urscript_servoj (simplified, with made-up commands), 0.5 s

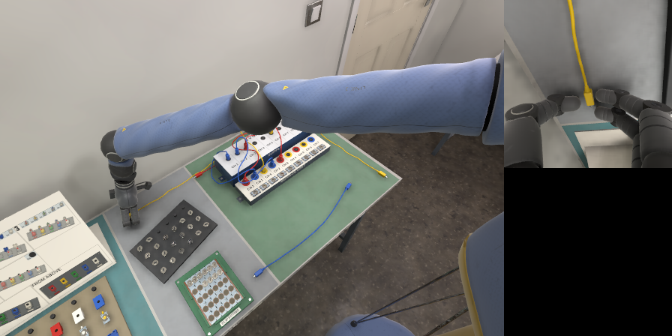R joints 71 17 -97 27 -52 10 -24, 1079 -279 9, 24 18 -95, -60 80 0, 22, tips 0 -23 159, 15 21 160, -15 21 160. Torso joints 886. Base. Camera 494 119 921, 15 -60 -79, -98 -20 -4
servoj([1.2465, 0.2927, -1.6945, 0.4672, -0.9146, 0.1731, -0.4149])
rq_move(219)
set_thumb([0.000, -0.023, 0.159])
set_index([0.015, 0.021, 0.160])
set_middle([-0.015, 0.021, 0.160])
set_torso([0.886])
set_base([0.000, 0.000, 0.0000])

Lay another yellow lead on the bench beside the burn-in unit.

rq_move(243)
set_thumb([0.000, -0.016, 0.159])
set_index([0.015, 0.012, 0.160])
set_middle([-0.015, 0.012, 0.160])
set_base([0.000, 0.000, 0.0004])
